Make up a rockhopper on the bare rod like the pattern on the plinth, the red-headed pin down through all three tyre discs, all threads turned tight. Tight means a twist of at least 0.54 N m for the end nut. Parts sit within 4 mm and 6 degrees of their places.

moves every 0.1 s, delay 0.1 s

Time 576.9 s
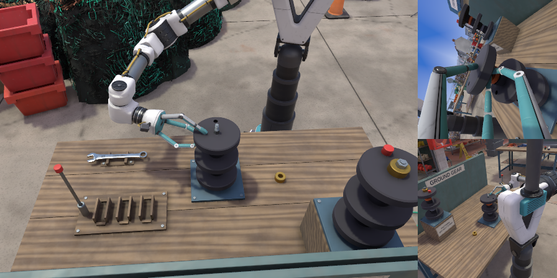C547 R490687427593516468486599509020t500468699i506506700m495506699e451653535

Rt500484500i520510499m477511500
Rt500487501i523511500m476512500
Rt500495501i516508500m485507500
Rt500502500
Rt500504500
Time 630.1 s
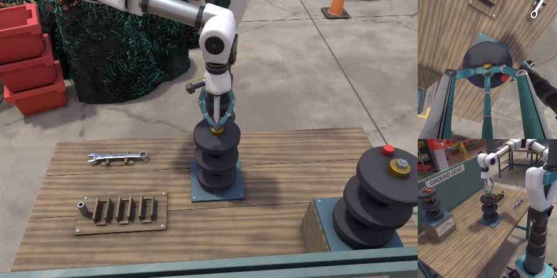C547 R501671427500600500512500599014t500488699i511506699m486508699e422579469

R501499501499573500500
R501499501500573500500t500512496i487491494m512491495e507482505
R501499501500572500500t500513496i485490494m514489495
R501499501500573500500t500514495i483489492m515488493e510479506
R501499501500573500500t500512496i484490493m513489494
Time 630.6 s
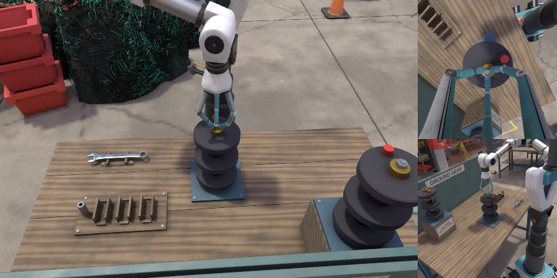C547 R501671427500600500597500526014t500488699i511506699m487508699e426570472

R501499501500573500500t500514495i482489492m515488493e513477507
R501499500500573500500
R501499500499573500500e517477507
R501499500499573500500i482490492m514487494
R501499500500573500500e521476509
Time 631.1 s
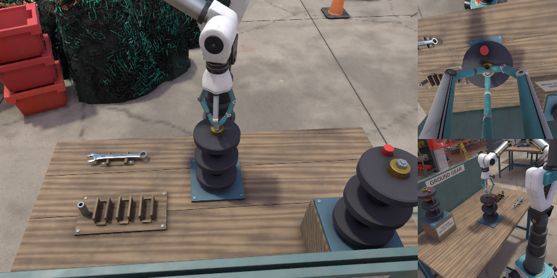C547 R501671428500600500567500426013t500488699i512505699m487508699e433559475

R501499500500573500500
R501499500500573500500e527475511
R501499500500573500500
R500499500500572500500e531477512
R500499500500572500500e526482510
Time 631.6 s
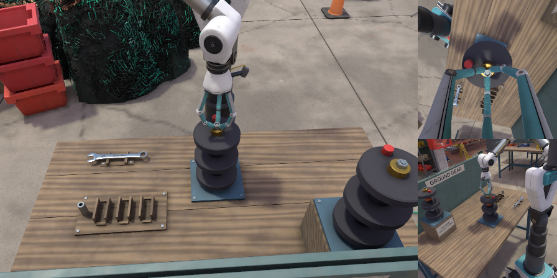C547 R501671427500600500475500403013t500488699i511505699m487508699e441551478

R500499500500573501500e518489506
R500499500500573501500e512494503
R500499500500573501500
R500499501500569500500t500511497i487493495m510491496
R500498501499549500500t500504499i496498499m504497499
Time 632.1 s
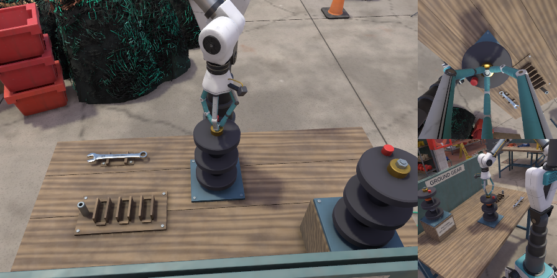C547 R501671427500600500403500477013t500487699i511505699m486507699e450545482

Rt500499500i501500500m500501500
Ri501501500m499501500
Rt500499500i502501500m499501500
Rt500499500i502501500m498501500
Rt500495500i505503500m496502500
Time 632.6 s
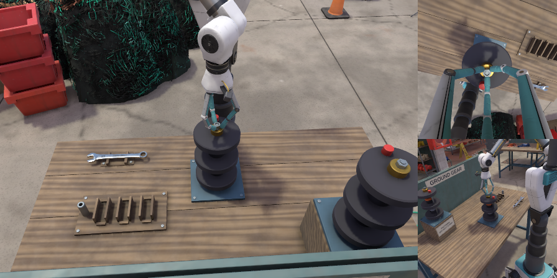C547 R501671427500600499402500519019t500484700i513506699m485509699e456542484

Rt500494499i504503500
Ri503503500m499501500
Rt500499500
R502500501501496500500
R502500501501476500500e489507494
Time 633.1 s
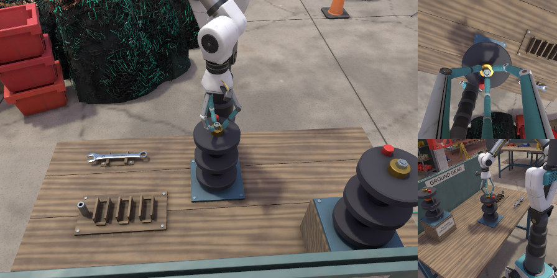C547 R501671427500600500402500518028t500479699i517510699m482510699e455542484

R501499501500453500500
R501498501500435500500
R500498502500429500500e463523486
R500498501500428500500
R501499501500428500500e469525488
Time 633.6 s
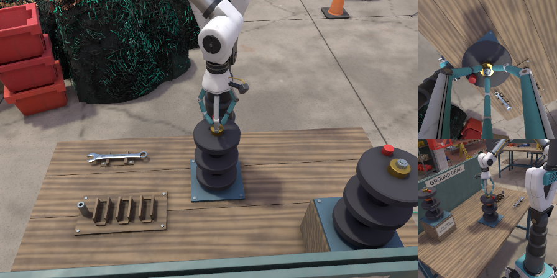C547 R501671427500600500423500437028t500480700i518510699m482510699e443550479

R501498501500428500500
R501499501500427500500e475525489
R501499500500427500500
R502499501500427500500e481525490
R502500501500428500500
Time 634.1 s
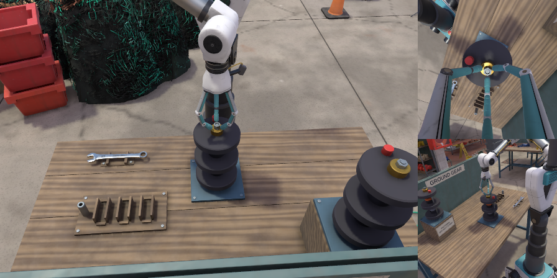C547 R501671427500600500520500402028t500480700i518510700m482510699e432561474

R502499501500428500500e484524492
R501500501500428501500
R501499501500427501500e488521494
R502500501500427500500
R502499500500427500500e490519495
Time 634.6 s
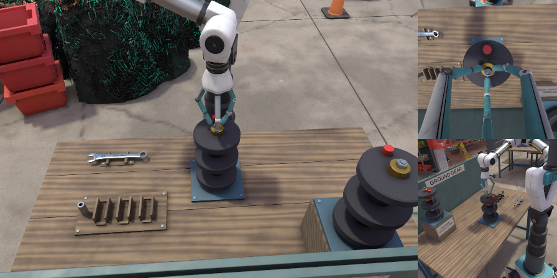C547 R501671427500600500593500462028t500480700i518510699m482510699e427569472

R501499500500428500500
R501499501500427500500e493517496
R502499501500427500500
R501499501500427500500e494515497
R501499501500428500500
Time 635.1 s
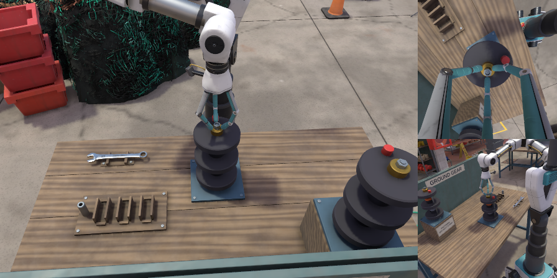C547 R501671427500600500569500573028t500480700i518510699m482510699e422578470

R501499501500428501500
R502500501500427501500e495516497
R502500500500431500500t500503500i498499500m502499500
R502499500500451500500t500505500i496498500m504498500
R501499501t500505500i496498500m504498500
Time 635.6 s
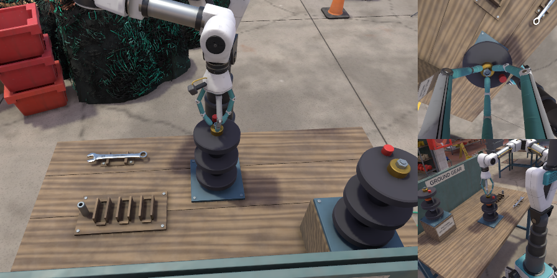C547 R501671427500600500474500597023t500482700i516509699m484509699e420585468

Rt500505500i496498500m504498500
Rt500505500i496498500m504498500
R501499501500500500500t500501500i496498500m501500500
Ri496497500
Rt500506498i495497498m505497498
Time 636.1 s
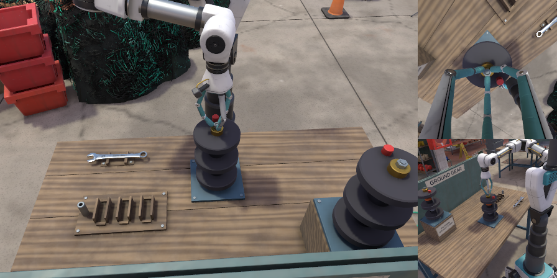C547 R501671427500600500468500595017t500485700i512507700m486508700e420585468

Rt500511496i490494495m512493495
Rt500513496i489494495m514492495
Rm513492495
Rt500511497
hold
Rm512491496
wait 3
R501499501500523500500e501495501
R501499501499547500500
R501499501499565500500e503486503
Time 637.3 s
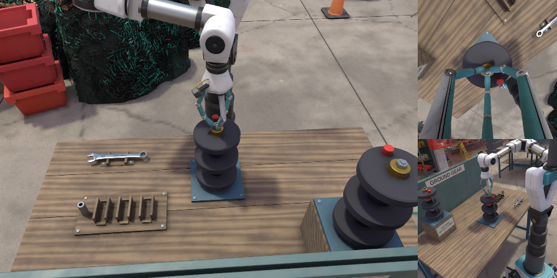C547 R501671427500600500473500596014t500486700i511506699m488508700e420585468

R502499501500569500500
R502499501500570500500e505485503
R502499501500570500500t500511496i488493495m512490494
R502499501500570500500i487492495m513489494e506482504
R502499500500570500500
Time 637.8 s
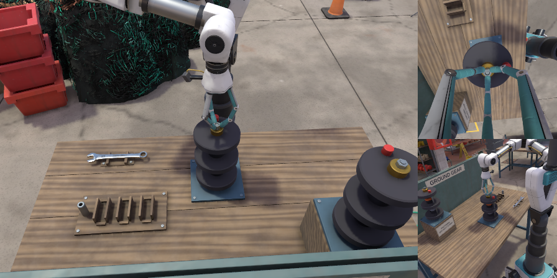C547 R501671427500600500574500567014t500487699i511507699m488508699e422577470

R501499500500571500500t500512496i486492494
R501499500500571500500e507484504
R501499500500571500500t500513496i485492494m514489494
R501499500500570500500t500514495i483491493m516487493e511480505
R501499500500570500500i482491493
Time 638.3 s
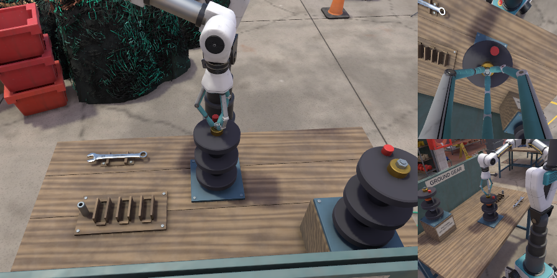C547 R501671427500600500595500468014t500487699i511506699m488508699e426570472

R501499500500570500500e512479506
R501499500500571500500
R501499500499571500500e516478507
R500499500499571500500
R500499500500570500500e519477509
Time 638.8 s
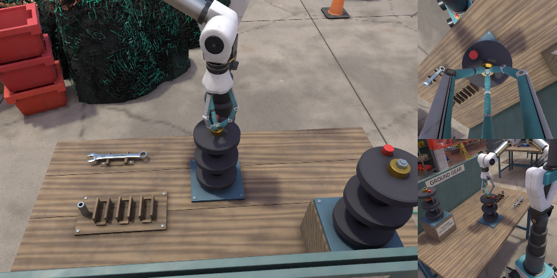C547 R501671427500600500529500404014t500487699i511506699m488507699e431562474

R500499500500570500500
R500499500500570500500e525476510
R500499501500570500500
R500499501500570500500e529477511
R500499501500571500500
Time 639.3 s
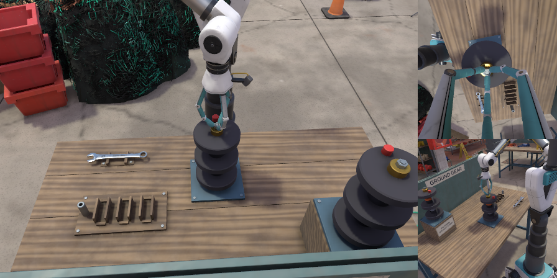C547 R501671427500600500432500427013t500486699i511506699m488507699e440552478

R500499501500567500500t500509497i489495496m510492496
R500499501500547500500t500503499i496498499m503497499e524487509
R501499501500524500500t500499500i501500500m500501500
R501499501t500499500i501501500m499501500
Rt500499500i502501500m499501500
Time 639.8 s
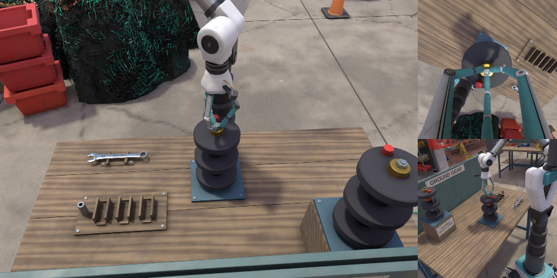C547 R501671427500600500400500502017t500485700i512506700m487508700e452544483

Rt500498500i502501500m498501500
Rt500496500i505503500m496502500
Rt500496500
hold
Ri501501500
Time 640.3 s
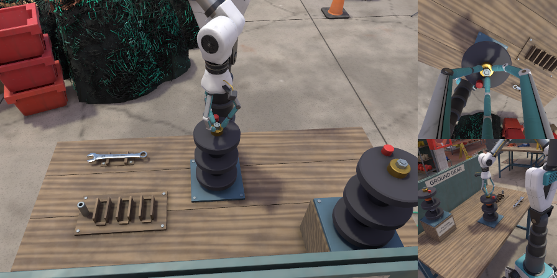C547 R501671427500600500400500502027t500479700i517509699m483510700e452544483

R501499501500496501500
R502499501500476501500
R502499501500453500500
R501500501500435500500e466522486
R500500501500429500500
R501499501500428500500e471525487
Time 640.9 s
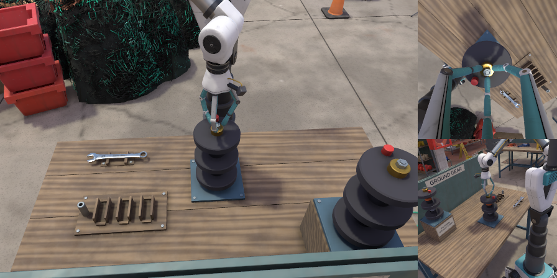C547 R501671427500600500414500449028t500479700i518510700m482510700e442550479

R502499501500428500500
R502499500500428500500e476526489
R501500500500427500500
R501499501500427500500e481525491
R502499501500427500500
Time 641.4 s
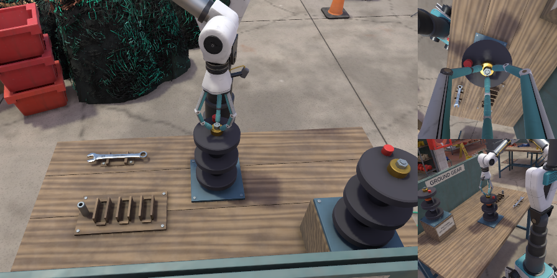C547 R501671427500600500494500400028t500479700i518510700m482510700e433559475

R502499501500427500500e485522493
R502500501500428501500
R501500501500428501500e490521493
R502500501500428501500
R501499500500427500500e489520495
